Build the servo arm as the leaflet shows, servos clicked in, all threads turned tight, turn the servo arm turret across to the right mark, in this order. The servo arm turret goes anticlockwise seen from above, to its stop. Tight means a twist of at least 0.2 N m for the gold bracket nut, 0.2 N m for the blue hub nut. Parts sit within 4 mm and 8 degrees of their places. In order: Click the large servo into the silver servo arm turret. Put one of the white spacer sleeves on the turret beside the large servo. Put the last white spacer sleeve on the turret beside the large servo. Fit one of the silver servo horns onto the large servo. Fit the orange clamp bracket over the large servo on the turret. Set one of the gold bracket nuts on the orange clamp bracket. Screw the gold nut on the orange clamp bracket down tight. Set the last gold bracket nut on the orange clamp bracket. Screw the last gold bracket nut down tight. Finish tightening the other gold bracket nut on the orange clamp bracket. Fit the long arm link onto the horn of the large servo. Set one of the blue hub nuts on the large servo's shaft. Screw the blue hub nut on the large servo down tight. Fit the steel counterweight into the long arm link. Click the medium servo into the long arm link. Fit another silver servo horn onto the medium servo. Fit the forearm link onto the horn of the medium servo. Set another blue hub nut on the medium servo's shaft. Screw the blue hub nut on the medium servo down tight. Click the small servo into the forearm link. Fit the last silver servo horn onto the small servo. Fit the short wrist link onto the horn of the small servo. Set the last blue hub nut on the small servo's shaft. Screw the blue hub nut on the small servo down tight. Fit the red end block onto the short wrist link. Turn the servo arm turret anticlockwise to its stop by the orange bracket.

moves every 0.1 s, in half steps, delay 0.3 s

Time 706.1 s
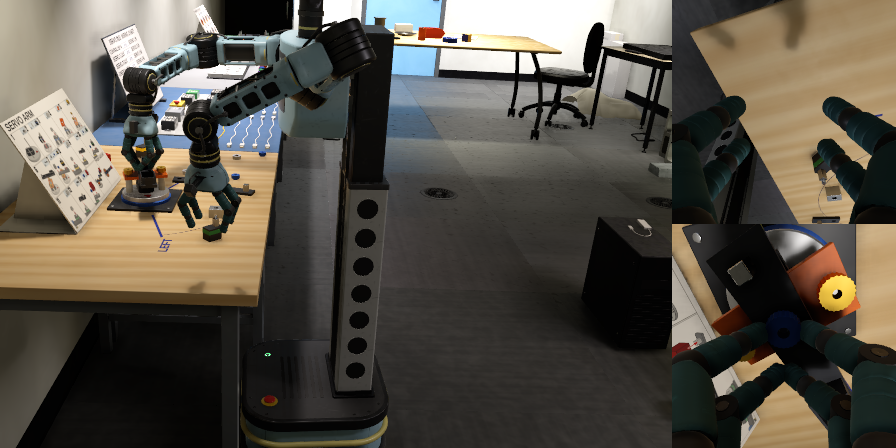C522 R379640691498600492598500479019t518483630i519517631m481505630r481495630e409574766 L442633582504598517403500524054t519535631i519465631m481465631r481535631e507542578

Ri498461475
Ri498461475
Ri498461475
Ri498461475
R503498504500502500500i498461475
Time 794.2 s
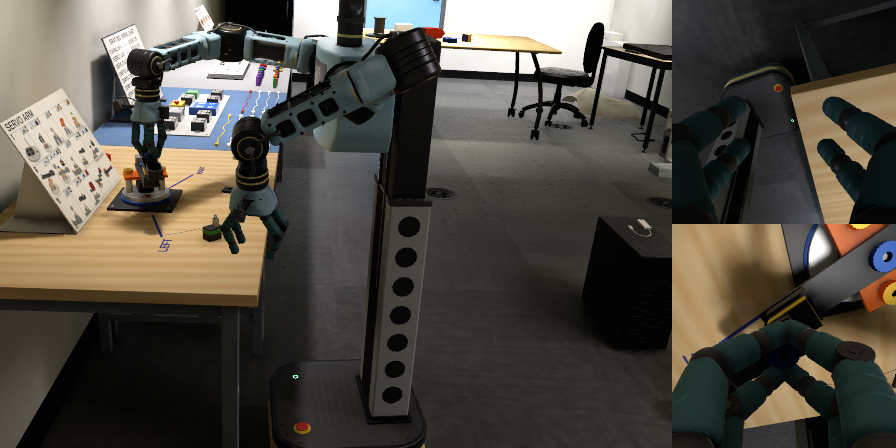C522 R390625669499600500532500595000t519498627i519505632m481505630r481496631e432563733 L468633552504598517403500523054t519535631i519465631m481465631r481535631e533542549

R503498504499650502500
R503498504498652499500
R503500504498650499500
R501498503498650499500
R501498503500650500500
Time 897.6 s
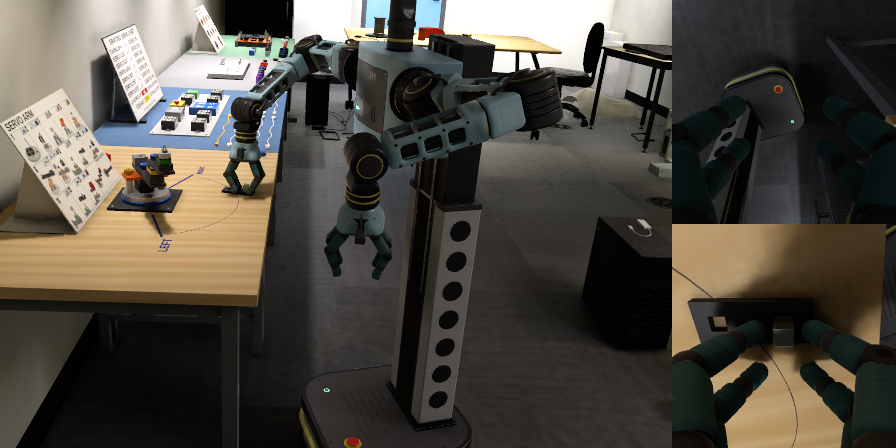C522 R445661716498600492598500479025t519479631i519521631m481521631r481479631e489574774 L516633535501599517400500506054t519535631i519465631m481465631r481535631e586555541

hold
Rt500505500i500499500
Rt500505500i500500499m500495500r500505500
Rt500505500
Rt500505500m500495500r500505500
Rt500501500m500495500r500505500
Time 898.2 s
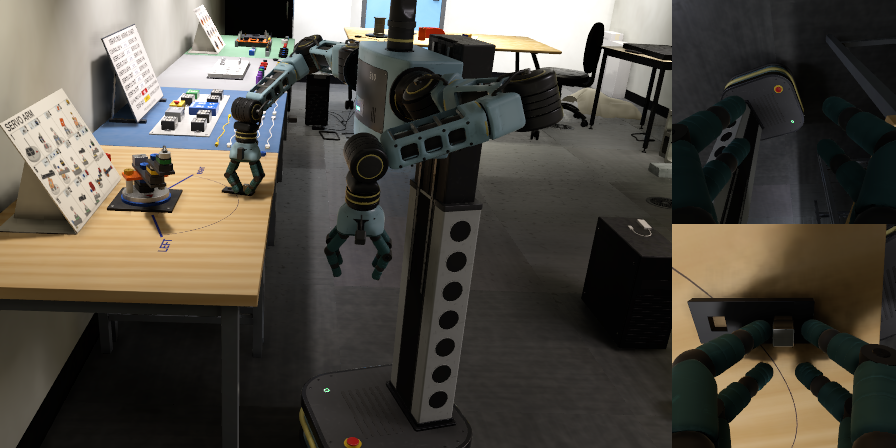C522 R445661716498600492598501479021t519483631i519520632m481517631r481483631e489574774 L516634535501599517400500506054t519535631i519465631m481465631r481535631e586555541

Rt500499500i500499500m500495500r500505500
Rm500495500r500505500
Rm500495500r500505500
Rm500497500r500503500
Rt500505498i500491497m500493496r500507496
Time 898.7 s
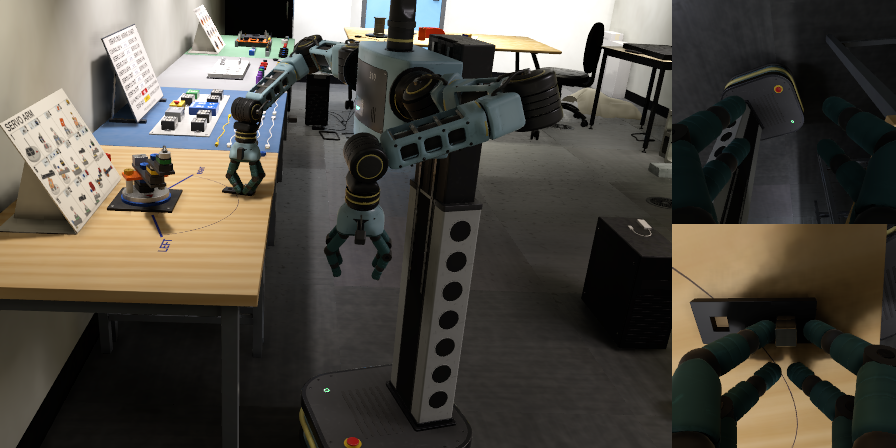C522 R444661716498600492598501479018t519488631i519522631m481510631r481490631e489574774 L516634535501599517400500506054t519535631i519465631m481465631r481535631e586555541

R501490498
R498470495
R489448478500506500500t500504499m500493497r500507497
R477430451500516500500t500504499i500494499m500492497r500508497
R462420423498526499500t500505498i500493498m500491496r500509496
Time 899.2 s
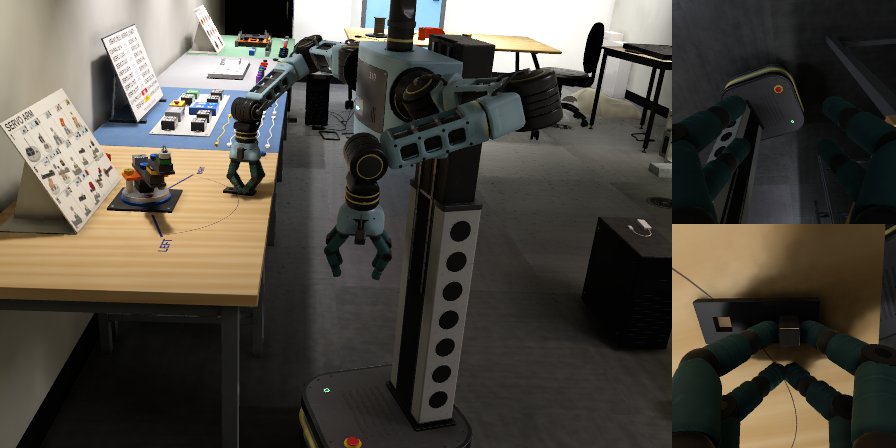C522 R445661715498600492598500479011t519490630i519517630m481506630r481494630e489574774 L516634535501599517400500506054t519535631i519465631m481465631r481535631e586555541

R453414402498532499500t500506498i500491497m500489495r500511495
R449412393500534500500t500507497i500489496m500488494r500512494e412474440
R448410390500534500500t500507497i500488496m500487494r500513494e411468429
R448410390499534502500t500508497i500487496m500485493r500515493e415460422
R448410390499534502500t500509496i500486495m500484492r500516492e420462413
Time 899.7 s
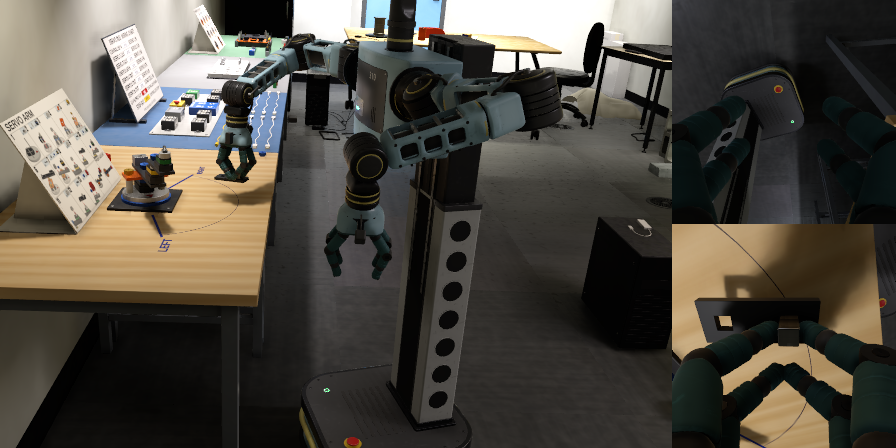C522 R438646703497600492594500465010t519491630i519517630m481506630r481494630e482572770 L516633535501599517400500506054t519535631i519465631m481465631r481535631e586555541

R448408390499534502500t500510496i500484494m500483491r500517491
R448408390500536500500t500511495i500483493m500482490r500518490
R448408390497536501500i500482492m500481489r500519489
R448408390497536501500t500512494i500480491m500479488r500520488
R448410390499534502500t500513494i500479491r500522488
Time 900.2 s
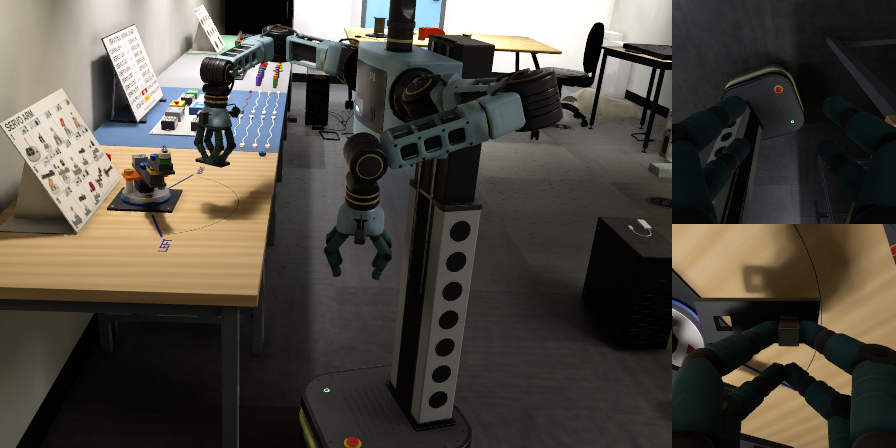C522 R427628680495600494583501444009t519491630i519516630m481505630r481495630e464565754 L516634535501599517400500506054t519535631i519465631m481465631r481535631e587555541

R447412389499534502500i500478490m500477486r500523486
R446424386499536502500t500514493i500477489
R446442386499536502500t500515492i500476488m500475484r500524484
R450464395499534502500
R459484412498528504500
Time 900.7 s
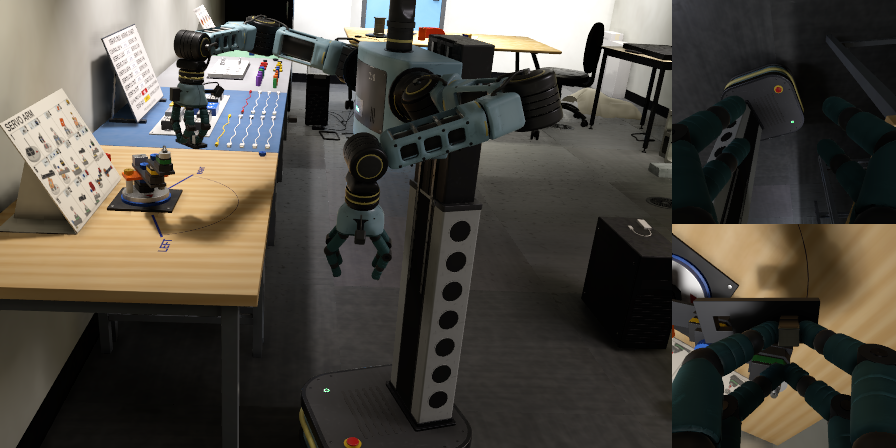C522 R417611660494600495568500426008t519491630i519516630m481505630r481495630e454557731 L516634535501599517400500506054t519535631i519465631m481465631r481535631e587555542

R472496439498520504500
R483500468
hold
hold
hold
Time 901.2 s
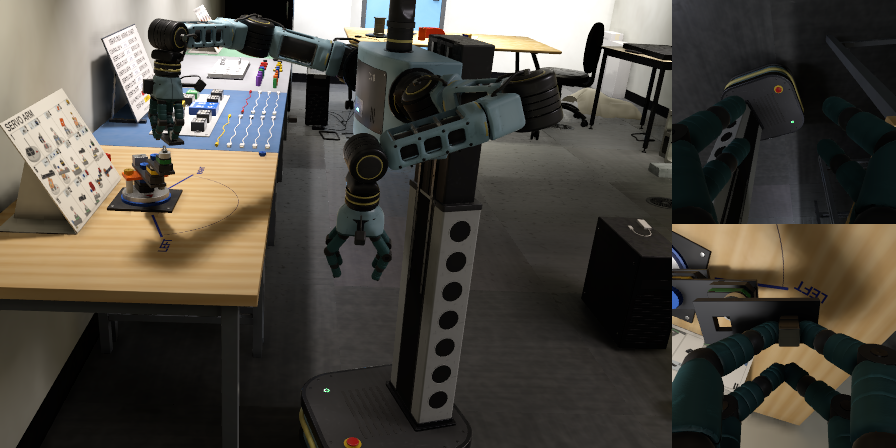C522 R407604638494600496549500413008t519492629i519516630m481505630r481495630e452554706 L516634534501599517400500506054t519535631i519465631m481465631r481535631e587555542

hold
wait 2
R502500505
hold
hold
R502498505
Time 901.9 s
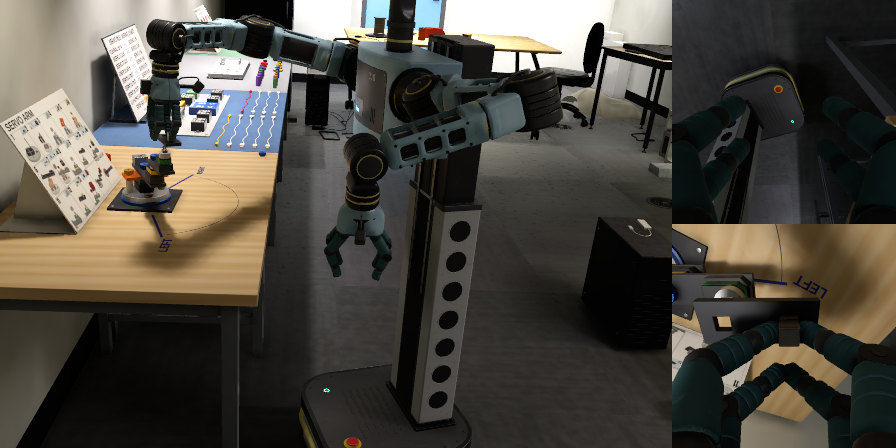C522 R406604637493600496548500412008t519492629i519516630m481505630r481495630e452555704 L516634535501599517400500506054t519535631i519465631m481465631r481535631e587555542

hold
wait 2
R499508506501500498500
R495518509502500496500
R495524509503500495500
R498524508
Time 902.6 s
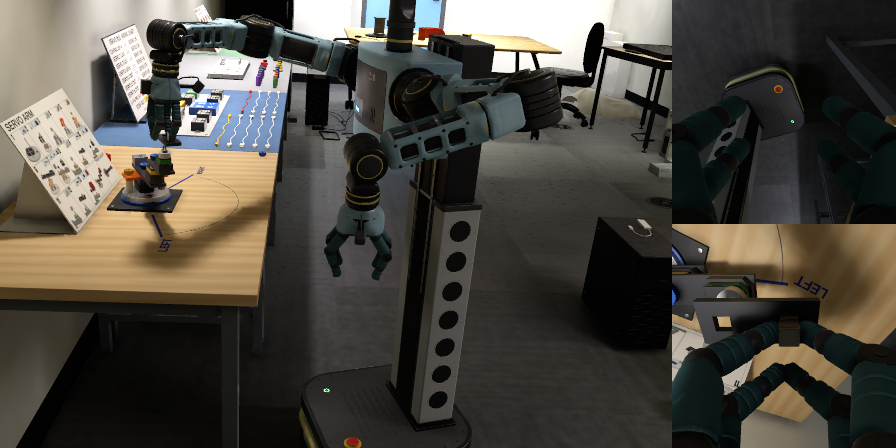C522 R406604638492600496548500412008t519492629i519516630m481505630r481495630e452555704 L516634535501599517400500506054t519535631i519465631m481465631r481535631e587555542

hold
R502508505
hold
hold
hold
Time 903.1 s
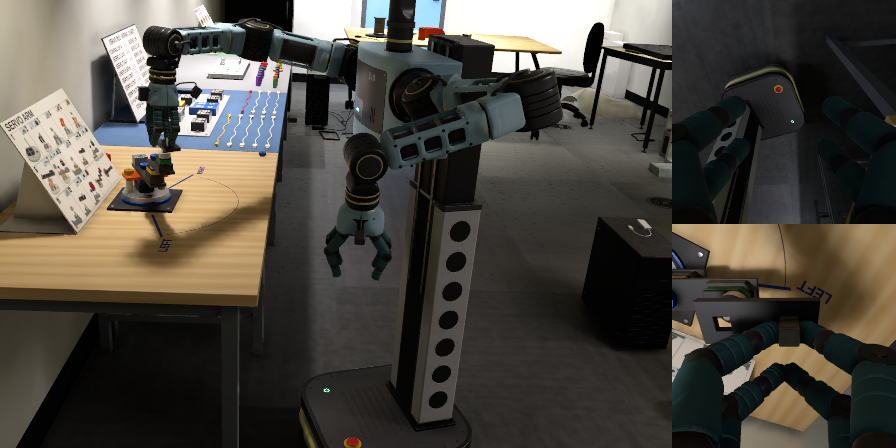C522 R405608638495600498548500412008t519492629i519516630m481505630r481495630e452557703 L516634535501599517400500506054t519535631i519465631m481465631r481535631e587555542

Rt500515493i500475487r500525484
R502502501501500503500
R502512501
R502522501
R501528503
R501526503
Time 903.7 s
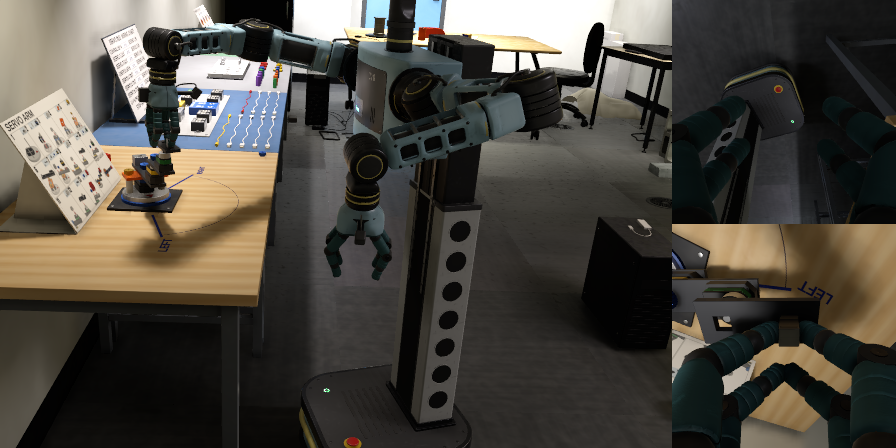C522 R405608639495600498548500412008t519492629i519516630m481505630r481495630e452557703 L516634535501599517400500506054t519535631i519465631m481465631r481535631e587555542

R503518504
hold
hold
hold
hold
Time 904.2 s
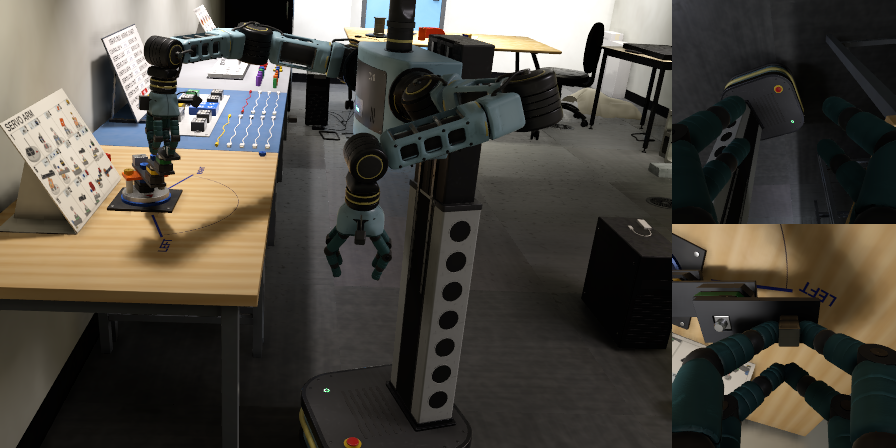C522 R405613639494600498548501412008t519492629i519516630m481505630r481495630e451559703 L516634535501599517400500506054t519535631i519465631m481465631r481535631e587555542

Rt500508497i500487495m500486493r500513493
R501498503t500499500i500499500m500501500r500501500
Rt500498500i500502500m500502500r500498500
Rt500496500i500503500m500504500r500496500
Rt500492501i500507500m500511500r500488500
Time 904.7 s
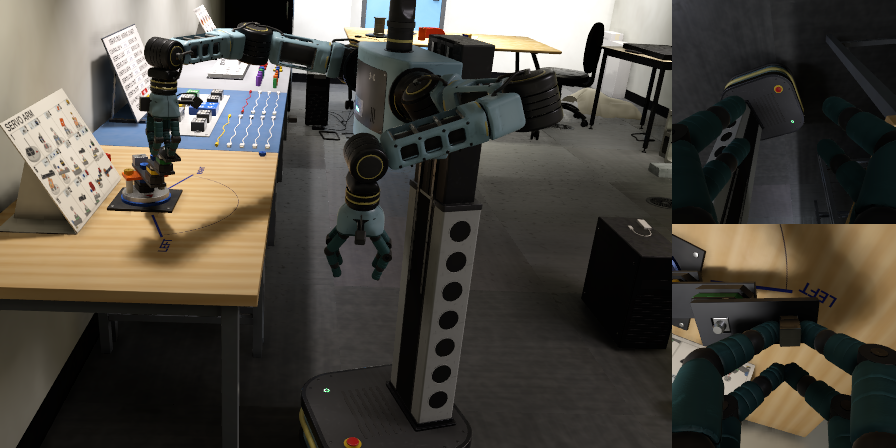C522 R405614639494600498548501412008t519492629i519516630m481505630r481495630e451559704 L516634535501599517400500506054t519535631i519465631m481465631r481535631e587555542

Rt500491501i500508500m500511500
Ri500505500r500491500
Ri500499500
R501492503i500495500m500502500
R501480503t500498501
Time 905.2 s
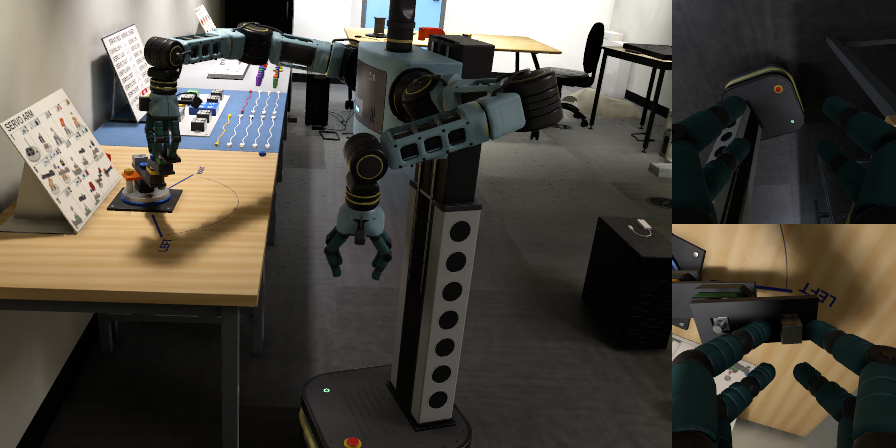C522 R405613639494600498548501412026t519482630i519524631m481517631r481484631e451559704 L516634535501599517400500506054t519535631i519465631m481465631r481535631e587555542

R503466504t500499501r500499501
R503458504
R503460504
hold
hold
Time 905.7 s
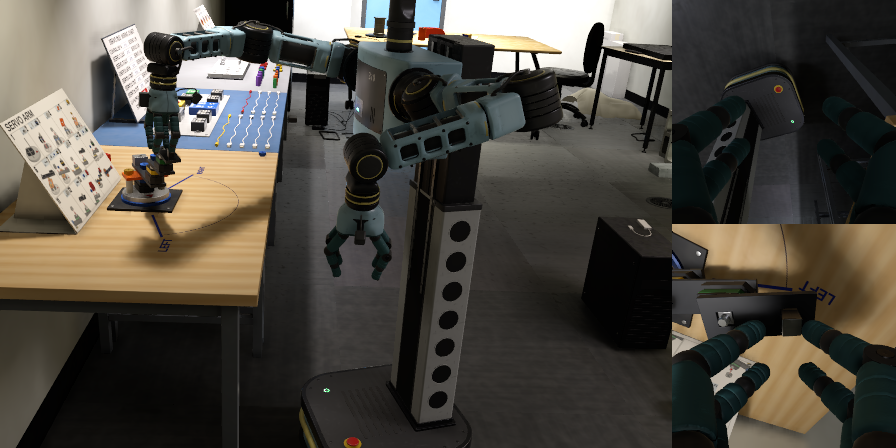C522 R405610639494600498548501412025t519479631i519520631m481519631r481480631e452558703 L516634535501599517400500506054t519535631i519465631m481465631r481535631e587555542

hold
hold
R506496522500504500500t500495500i500506501m500506501r500494500
R512492545500506500500t500494500i500507501m500507501r500493500
R519494581500510500500m500506500
R527500613498514499500i500503500
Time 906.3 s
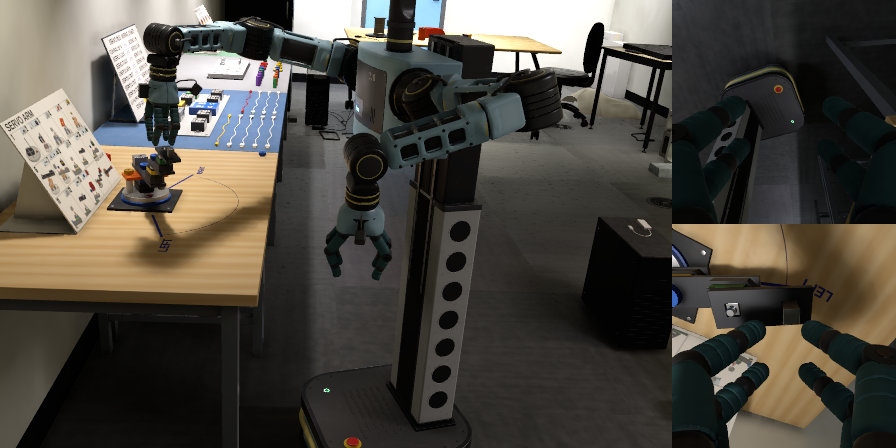C522 R405606639494600498548501412025t519480632i519520631m481519631r481480631e452556703 L516634535501599517400500506054t519535631i519465631m481465631r481535631e587555542

R532510638498516499500e512496636
R534520651498518499500m500501500e524502643
R535530653501518498500
R537538654501520498500
R538542653501520498500
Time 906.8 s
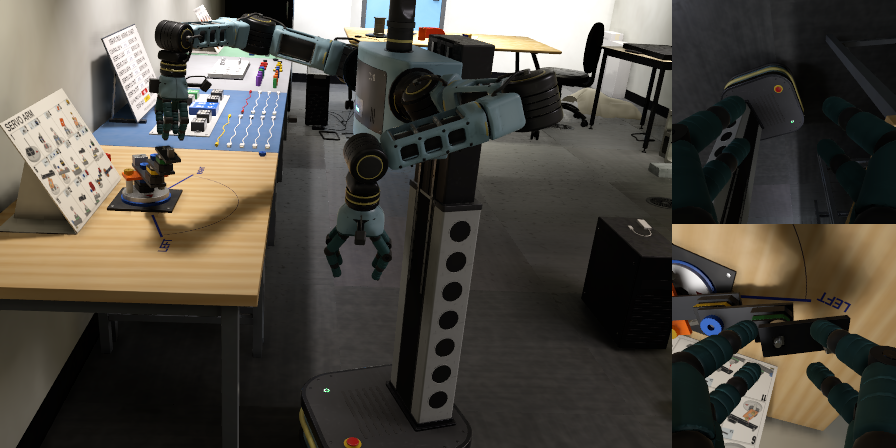C522 R408606651493600498543501410037t519474632i519527631m481526631r481473632e452555721 L516634535501598517400500506054t519535631i519465631m481465631r481535631e587555542

R538544653501520498500
R536544652501518498500
R535546653501518498500
R535546653501520498500
R538546653501520498500
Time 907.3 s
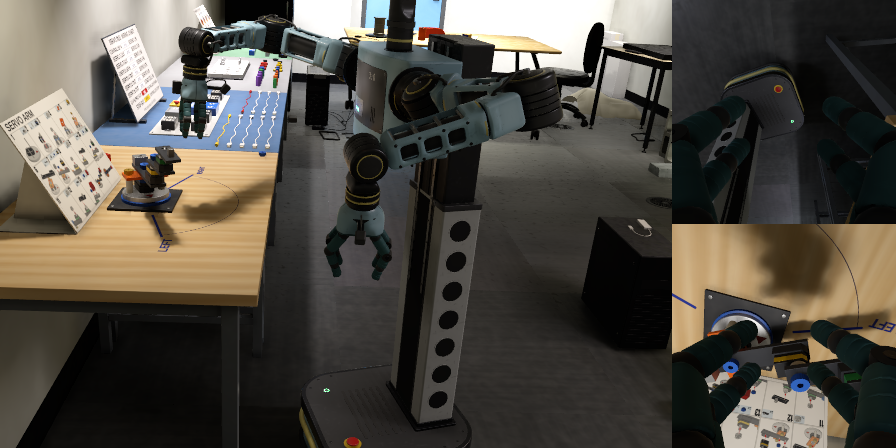C522 R414612682492600498531501405037t519474632i519527631m481526631r481473632e462559750 L516634535501598517400500506054t519535631i519465631m481465631r481535631e587554542

R538544653501520498500
R538544653501518498500
R538544653501518498500
R535544653503520499500
R535544653502520501500
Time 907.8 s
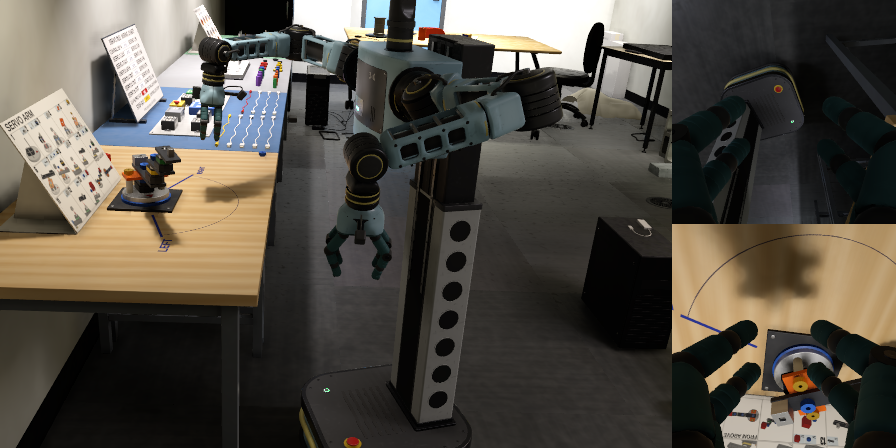C522 R422622716492600499516500401037t519474632i519527631m481526631r481473632e481567770 L516633535501599517400500506054t519535631i519465631m481465631r481535631e587555541

R536544652502520501500e594528524
R538544653502518501500e588528518
R536544652502518501500e576524512
R536546652503520499500e562518507
R536544652503520499500e553514504
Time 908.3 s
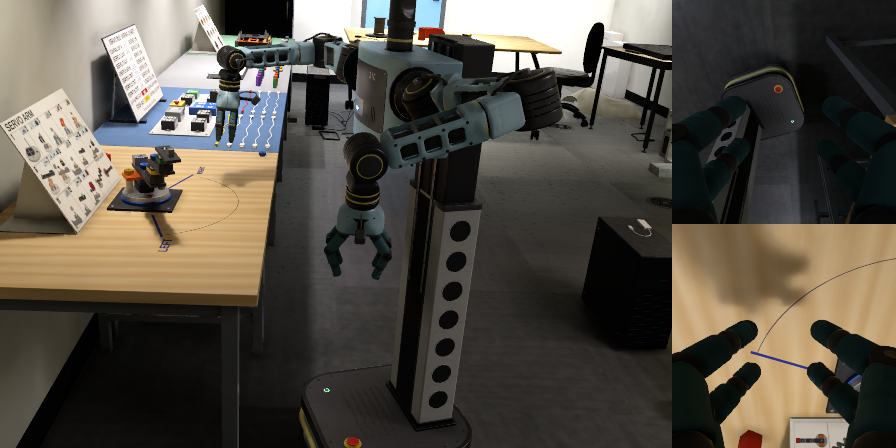C522 R429631746492600500503500400037t519474632i519527631m481526631r481473632e502572779 L516633535501599517400500506054t519535631i519465631m481465631r481535631e586555541

R536544652502520501500e542508502
R538544653502518501500e531508501
R536544652502518501500e521506500
R536544652502518501500e507504499
R534542646502520501500e494502499
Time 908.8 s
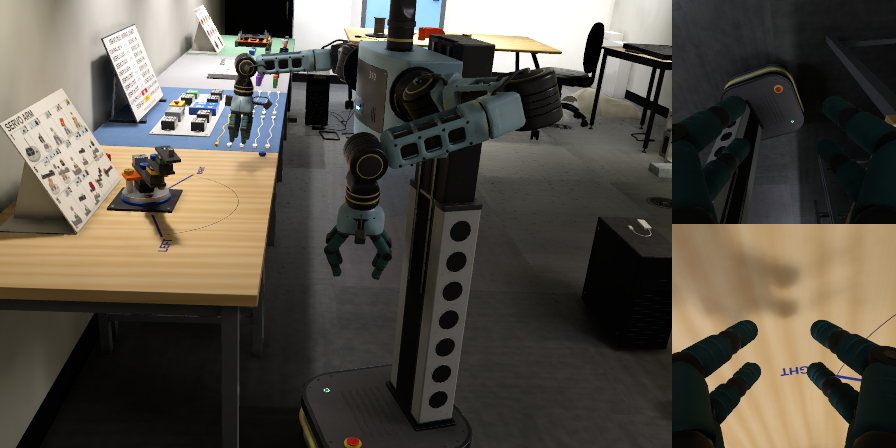C522 R435641777493600500490500401037t519474632i519527631m481526631r481473632e515576781 L516633535501599517400500506054t519535631i519465631m481465631r481535631e586555541

R534538639502518501500e483504498
R527532617502516501500e477504496
R521524591504512500500
R512514557
R507506529
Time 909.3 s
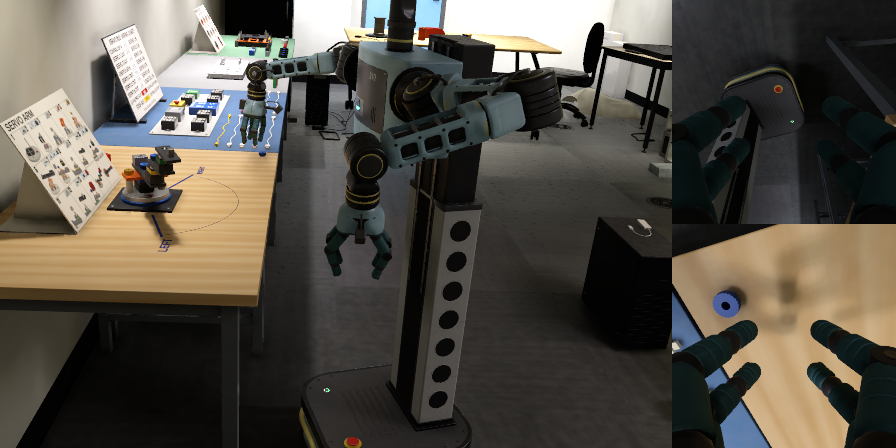C522 R442650807492600501477499403037t519474632i519527631m481526631r481473632e516577781 L516633535501599517400500506054t519535631i519465631m481465631r481535631e586555541

hold
hold
R500498500500500500500
hold
hold
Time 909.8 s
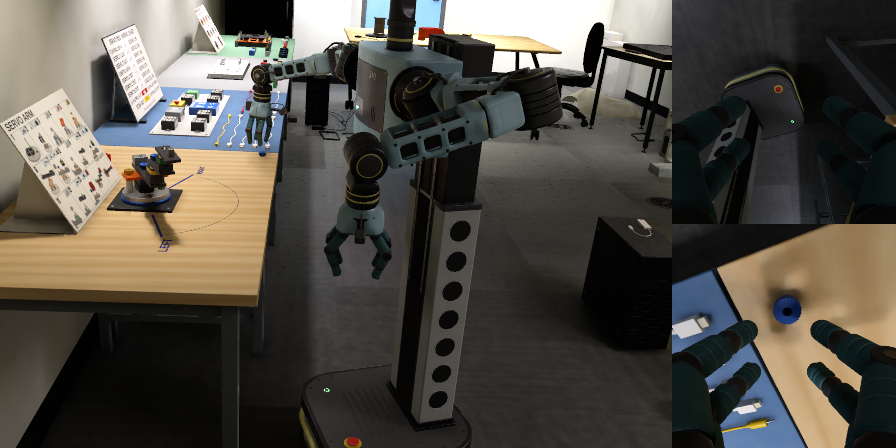C522 R445653819492600502472500404037t519474632i519527631m481526631r481473632e512578780 L516633535501599517400500506054t519535631i519465631m481465631r481535631e586554541

hold
R498512495
R497524494501500503500
R497536494
R499542497
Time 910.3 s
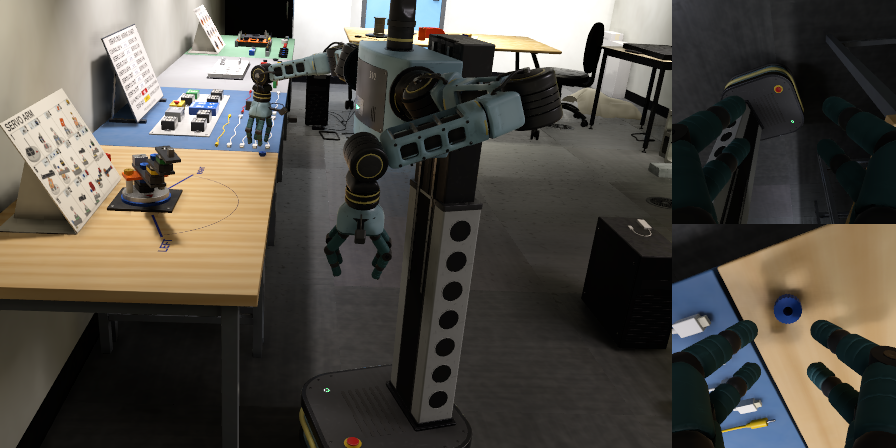C522 R445653819493600502472500404037t519474632i519527631m481526631r481473632e512578780 L516633535501599517400500506054t519535631i519465631m481465631r481535631e586554541

R501542498
R500536500
R500524500
hold
hold
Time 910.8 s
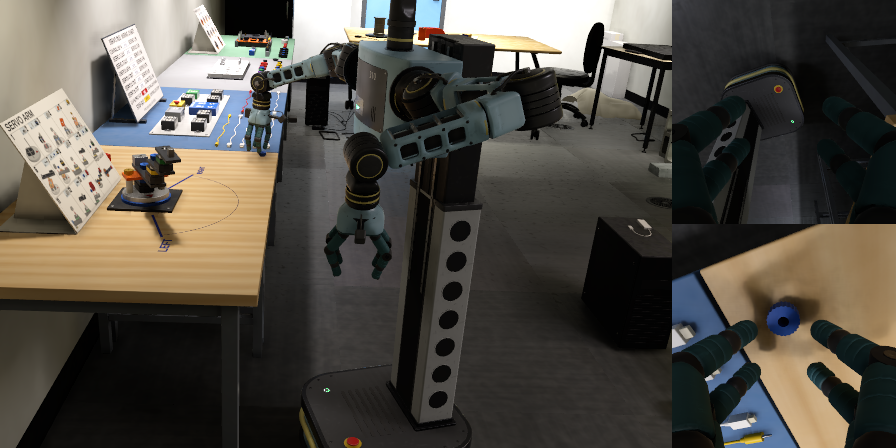C522 R444660818492600502472500404037t519474632i519527631m481526631r481473632e510578780 L516633535501599517400500506054t519535631i519465631m481465631r481535631e586554541

hold
hold
hold
Rt500499499
R502500496
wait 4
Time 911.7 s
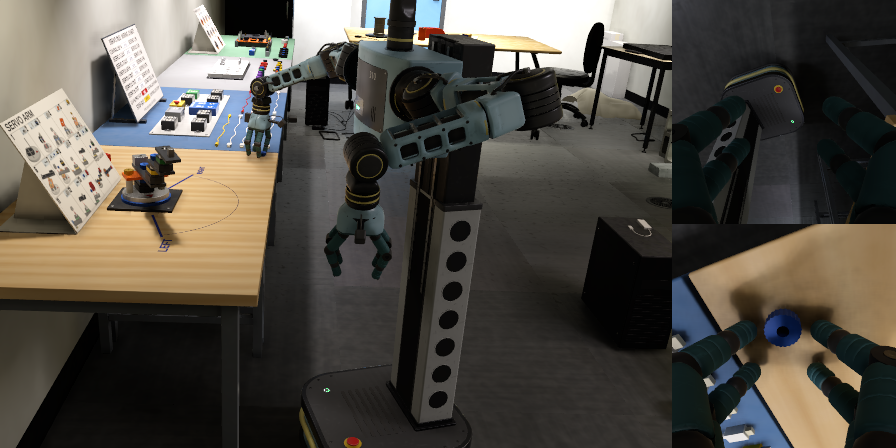C522 R444663818492600503472500404038t519473631i519527631m481526631r481473632e508578780 L516633535501599517400500506054t519535631i519465631m481465631r481535631e586554541

R503498499t500511501i500488500m500488500r500513500
hold
Rt500512500i500489500m500489500r500508499
R502500501t500501500i500499500r500505500
Rt500505498i500493497m500496498r500506498
Rt500508497i500486495m500491496r500511496
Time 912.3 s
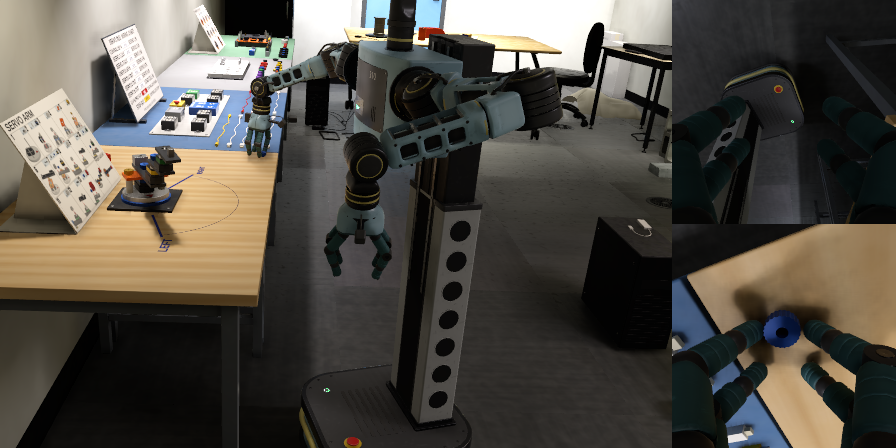C522 R444663818491600503472500404023t519480632i519520631m481519631r481481632e509578780 L516633535501599517400500506054t519535631i519465631m481465631r481535631e586554541

Rt500512495i500481492m500487493r500515493
Rm500490495
R500490496500498500500t500512496i500481493m500493497e501492503
R499472490500496500500r500507497e511490504
R495458472500476500500
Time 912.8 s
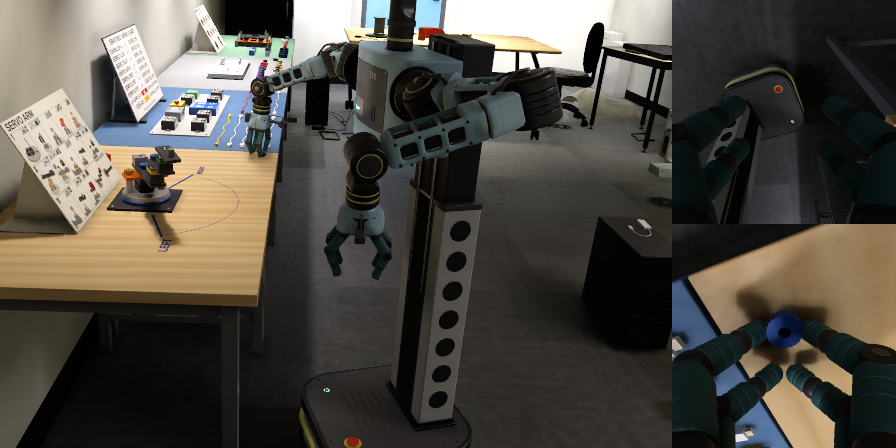C522 R444663818492600502472500404020t519482631i519519631m481507628r481493628e508578780 L516633535501599517400500506054t519535631i519465631m481465631r481535631e586554541

R488454443500446500500
R482456415500414500500
R476458394500392500500
R475458384498382499500e513500500
R473456378498378499500
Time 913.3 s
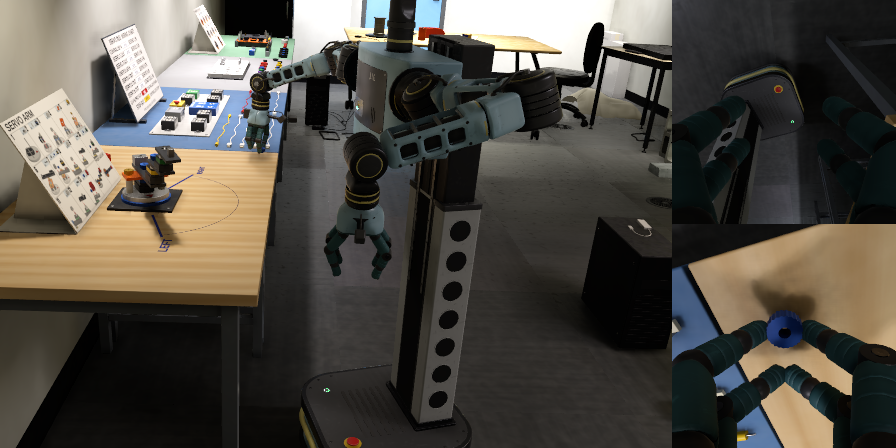C522 R443658814491600502483500401020t519483631i519519631m481507627r481495628e512576780 L516633535501599517400500506054t519535631i519465631m481465631r481535631e586555541

R471456377498376499500
R472456376498376499500
R472458376498376499500e471494498
R472458376498376499500e463500496
R470458375497376501500
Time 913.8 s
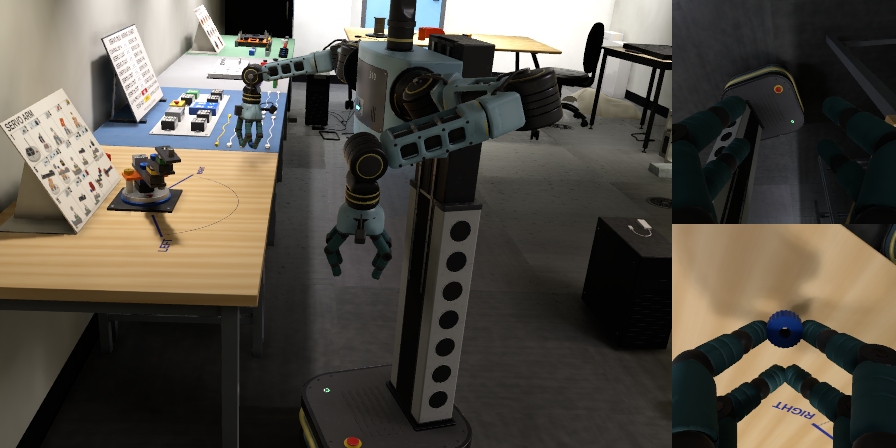C522 R438649791493600495559500419020t519483631i519519631m481507628r481495628e515575781 L516633535501599517400500506054t519535631i519465631m481465631r481535631e586554541

R472458376497376501500
R472456376498378499500
R472456376500378500500
R472456376500378500500
R472458376498378499500
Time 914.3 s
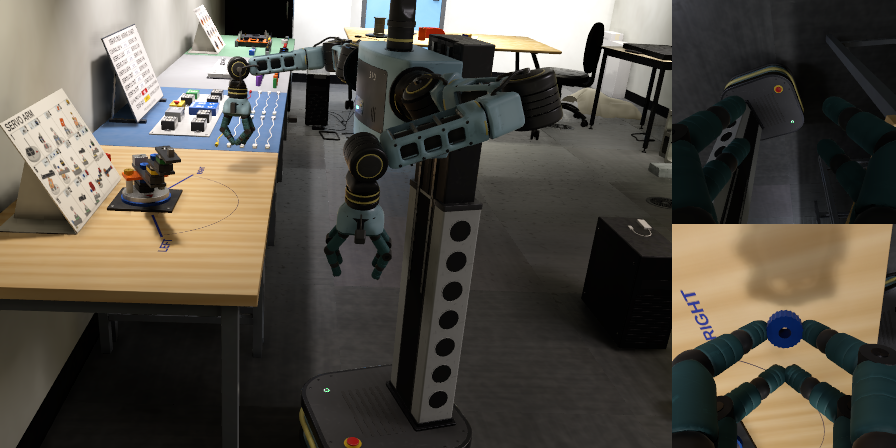C522 R432641766499600492600500493020t519483631i519519631m481507628r481495628e507574780 L516633535501599517400500506054t519535631i519465631m481465631r481535631e586555541

R472458376498378499500
R472458376497378501500
R474456376497378501500
R474456376497378501500e413472443
R474456376500378500500
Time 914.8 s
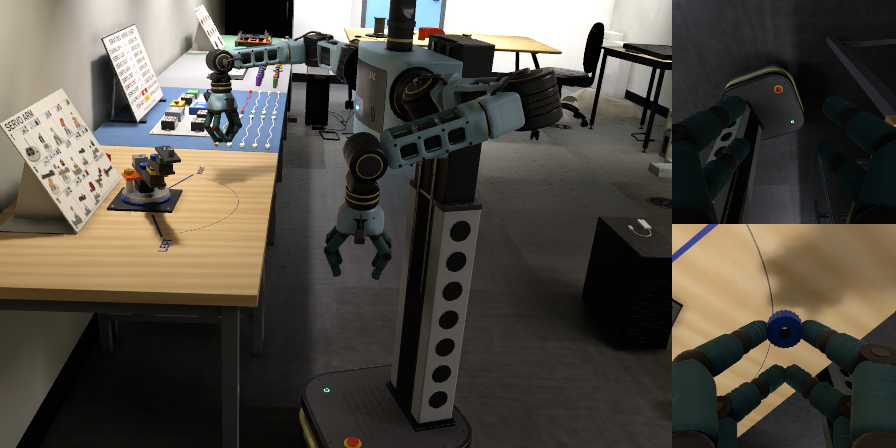C522 R426632741506600495569499572020t519483631i519519631m481507628r481495628e492570775 L516633535501599517400500506054t519535631i519465631m481465631r481535631e586555541

R474456376500378500500
R474456376499378502500
R475458375497378501500e425468416
R474458376497378501500e432464411
R474456376499378502500
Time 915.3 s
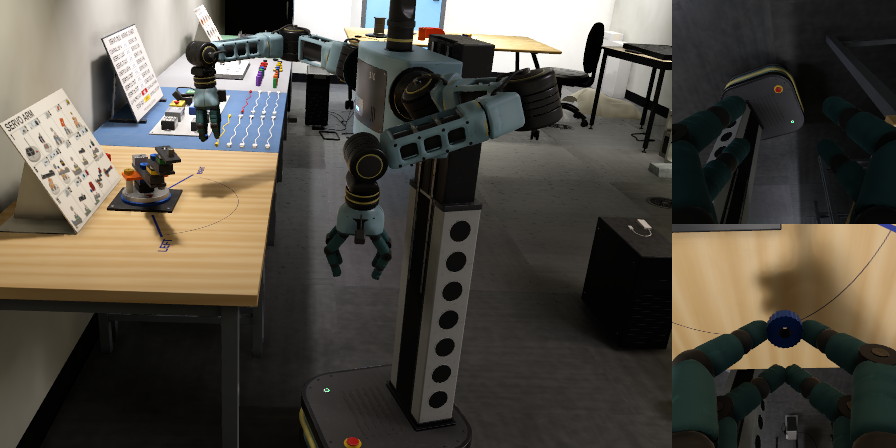C522 R420623715509600501490499599020t519483631i519519631m481507628r481495628e474565764 L516633535501599517400500506054t519535631i519465631m481465631r481535631e586554541

R474456376499378502500
R476456377499378502500
R477458380500380500500
R476460385499384502500
R480464398497396501500
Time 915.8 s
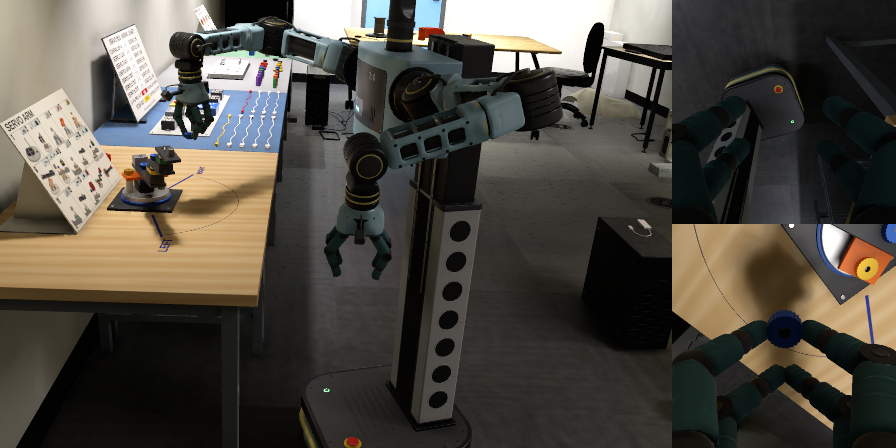C522 R414615690505600507417500556020t519483631i519519631m481507628r481495628e460559746 L516634535501599517400500506054t519535631i519465631m481465631r481535631e587554541

R483470418497416501500
R489480444499442502500
R493488471499466502500
R499496490
hold
